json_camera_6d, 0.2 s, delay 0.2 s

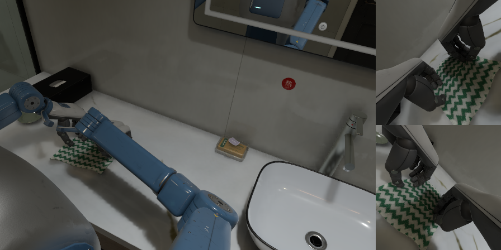R -304 107 1091, -8 77 64, 13 -62 77, 0, tips 22 60 173, 29 80 176, 6 83 176, -18 80 173, -40 84 155. L -444 57 1130, -10 77 63, -66 42 -62, 31, tips 21 -41 176, 30 -93 178, 6 -93 178, -18 -94 173, -39 -97 155. Camera 811, 9 -78 -62
{"right": {"position": [-0.304, 0.107, 1.091], "rotation": [-0.989, -0.143, 0.046, 0.126, -0.624, 0.771], "gripper": 0.000, "thumb": [0.022, 0.060, 0.173], "index": [0.029, 0.080, 0.176], "middle": [0.006, 0.083, 0.176], "ring": [-0.018, 0.080, 0.173], "little": [-0.040, 0.084, 0.155]}, "left": {"position": [-0.444, 0.057, 1.130], "rotation": [0.745, 0.477, -0.467, -0.660, 0.423, -0.620], "gripper": 0.031, "thumb": [0.021, -0.041, 0.176], "index": [0.030, -0.093, 0.178], "middle": [0.006, -0.093, 0.178], "ring": [-0.018, -0.094, 0.173], "little": [-0.039, -0.097, 0.155]}}

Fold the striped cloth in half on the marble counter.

{"right": {"position": [-0.304, 0.111, 1.093], "rotation": [-0.989, -0.142, 0.047, 0.126, -0.618, 0.776], "gripper": 0.000, "thumb": [0.022, 0.064, 0.172], "index": [0.029, 0.076, 0.175], "middle": [0.006, 0.080, 0.177], "ring": [-0.018, 0.079, 0.173], "little": [-0.040, 0.082, 0.155]}, "left": {"position": [-0.445, 0.060, 1.132], "rotation": [0.744, 0.477, -0.468, -0.660, 0.420, -0.623], "gripper": 0.032, "thumb": [0.020, -0.040, 0.176], "index": [0.030, -0.094, 0.178], "middle": [0.006, -0.093, 0.178], "ring": [-0.018, -0.093, 0.173], "little": [-0.039, -0.096, 0.155]}}
